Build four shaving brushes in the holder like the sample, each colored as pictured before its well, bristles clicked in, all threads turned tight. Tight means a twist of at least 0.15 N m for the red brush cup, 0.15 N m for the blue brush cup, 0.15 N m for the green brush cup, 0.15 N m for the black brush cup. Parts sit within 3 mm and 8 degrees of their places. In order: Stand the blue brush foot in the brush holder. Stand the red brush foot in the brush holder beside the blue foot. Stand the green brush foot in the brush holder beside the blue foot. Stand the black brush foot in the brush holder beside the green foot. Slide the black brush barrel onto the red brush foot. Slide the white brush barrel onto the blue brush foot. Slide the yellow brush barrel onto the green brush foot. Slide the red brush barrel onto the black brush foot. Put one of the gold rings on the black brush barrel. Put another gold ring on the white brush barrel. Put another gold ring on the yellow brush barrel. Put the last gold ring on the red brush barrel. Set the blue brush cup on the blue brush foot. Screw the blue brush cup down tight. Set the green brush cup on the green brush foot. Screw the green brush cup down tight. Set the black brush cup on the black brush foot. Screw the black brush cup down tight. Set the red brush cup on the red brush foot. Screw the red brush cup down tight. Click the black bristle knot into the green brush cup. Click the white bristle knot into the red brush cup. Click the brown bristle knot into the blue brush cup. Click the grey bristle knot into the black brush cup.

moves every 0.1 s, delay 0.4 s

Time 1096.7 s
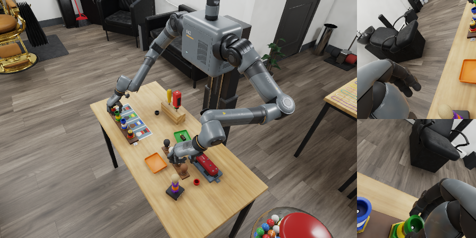C544 R402743521511599501403511477023t516526623i525566624m506566624r486542556e468669602 L507692391500600500600500491058t517490624i527416625m506415625r487460566e608650429

R502502501502559499500
R502502501501558499500
R502502501501559499500
R502502501501558499500e488488452
R502502500501557499500
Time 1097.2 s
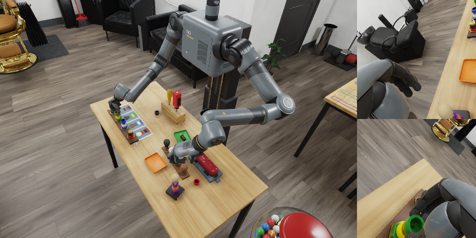C544 R402742522507599491435511575023t516527623i525566624m506566624r486542556e475681578 L507692391500600500600500491058t517490624i527416625m506415625r487460566e609650429

R502502499501540499500
hold
R501502499500503500500
hold
hold
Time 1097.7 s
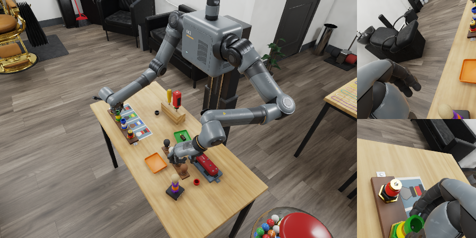C544 R402743522496599490532511594023t516527623i525566624m506567624r486542556e471678552 L507692391500600500600500491058t517490624i527416625m506415625r487460566e609650429

R500501500499499500500t507540481i498478492m500479490
R500500500499498500500t503518495i499491498m500491497
R500500500500498500500t500499500i500501500m500500501
R500500499i500501500m500501500
R500500499500499500500t499499500i500502500m500502500
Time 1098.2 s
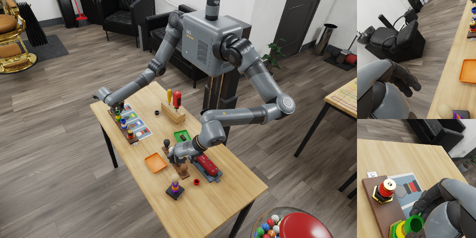C544 R403743522495599490538511592023t516526623i525566624m506567624r486542556e470676549 L507692391500600500600500491058t517490624i527416625m506415625r487460566e609650429

R500500499500495500500t500499500i500502500
R499500500500477500500t500497500i500504500m500504500r500500501
R499500501500457500500t501492500i501508500m500509500r500499505
R499500501500446500500t501494500e511512543
R499500499499443500500t501497500i500503500m500504500r500499505
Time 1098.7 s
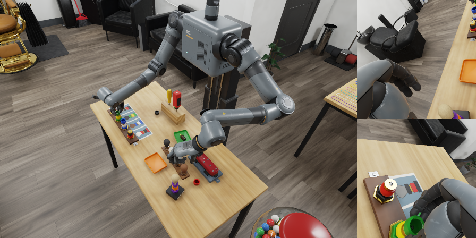C544 R403743522496599490535511593029t516523623i525569625m506569625r486542556e470677549 L507692391500600500600500491058t517490624i527416625m506415625r487460566e608650429

R499500499499443500500r500499505
R499500499500443500500m500499500r500499505e502498555
R500500498500443501500m500499500
R500500498499442500500r500500502
R500500499499442500500e490479550
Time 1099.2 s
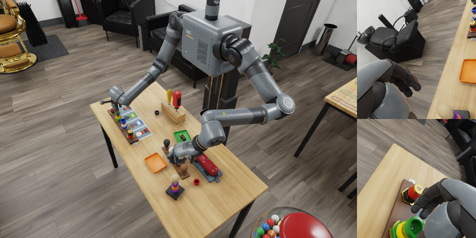C544 R402742522505599490453511588043t517517623i526576625m506577625r487541562e474681566 L507692391500600500600500491058t517490624i527416625m506415625r487460566e608650429

R499499499498443500500
R499499499498444500500
R499499499498443500500e471463531
R500499499499444500500
R499498499499446500500
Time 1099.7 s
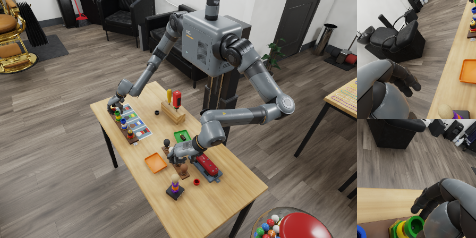C544 R402743521510599500401510510042t517517623i526576625m506576625r487540566e473676593 L507692391500600500600500491058t517490624i527416625m506415625r487460566e608650429

R498498500498452500500
R496497501498460500500
R497497501499463500500
R498498500500464500500
R498498500500463500500
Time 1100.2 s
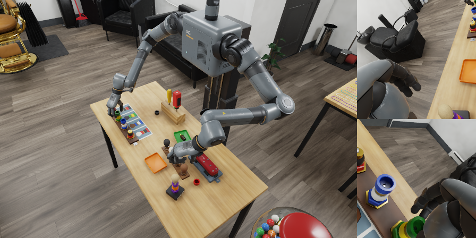C544 R403743521505599510450511414042t517517623i526576625m506576625r487540567e457656606 L507692391500600500600500491058t517490624i527416625m506415625r487460566e609650429

R499497498500458499500
R500497498499453499500
R500498499499448499500e489507463
R499498499500444500500
R499497499500442500500i500501500
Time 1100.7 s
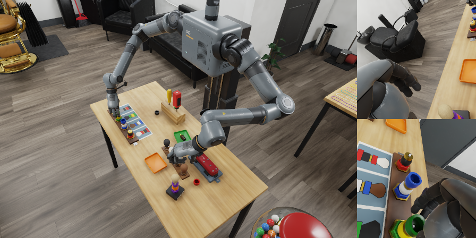C544 R403743522497599511519511402042t517517623i526575625m506576625r487540567e444644599 L507692391500600500600500491058t517490624i527416625m506415625r487460566e609650429

R500498499500444500500
R499497499500462500500
R499498499501484500500
hold
hold
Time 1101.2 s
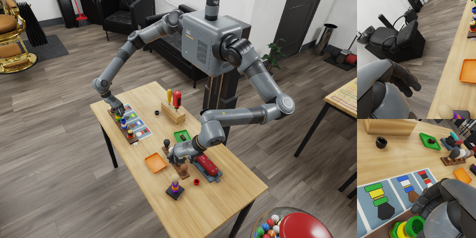C544 R403743522490599503593511464042t517517623i526576625m506576625r487540567e439648581 L507692391500600500600500491058t517490624i527416625m506415625r487460566e609650429

hold
hold
R500499499500501500500t500504500i500496500m500496500
R500499500500502500500t500505500i500495500m500495500
R500500501500502500500m500495500
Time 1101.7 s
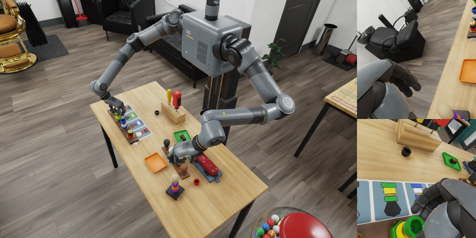C544 R403743522489599501599511487043t517517623i526576625m506576625r487540567e438649573 L507692391500600500600500491058t517490624i527416625m506415625r487460566e609650429

Rt500504500i500495500m500495500
R500500500500501500500t500503500i500495500m500495500
Rt500503500i500495500m500495500
R500499500500501500500t500499500i500495500m500495500
Rt500501500i500499500m500499500
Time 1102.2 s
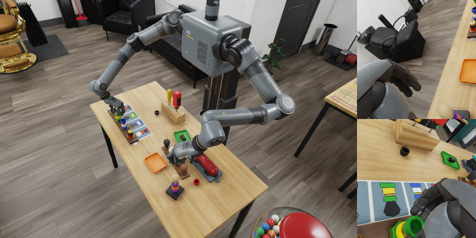C544 R403743522489599501598511485033t517521623i526572625m506571625r487540567e438649574 L507692391500600500600500491058t517490624i527416625m506415625r487460566e608650429

R500500500500501500500t502520495i499492498m500491497r500500499
R500501500500504500500t504540485i499483494m500483492r500500497e498497500
R500502499500521500500t507550474i498476490m500476487
R500502499500540500500t506547475i498475489r500500497
R499502499500551500500t507548475i498474489m500474487r500500497
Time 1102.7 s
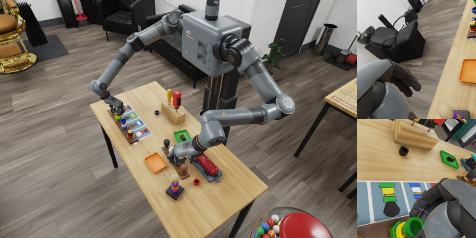C544 R403743522489599501598511484028t517522624i525567625m506567625r487540567e438649574 L507692391500600500600500491058t517490624i527416625m506415625r487460566e608650429

R498502499500555499500r500500497e508496539
R498502499500554499500r500500497
R498503500500552500500
R498503500500548501500t508548474r500501497
R499503500500543500500e511497523
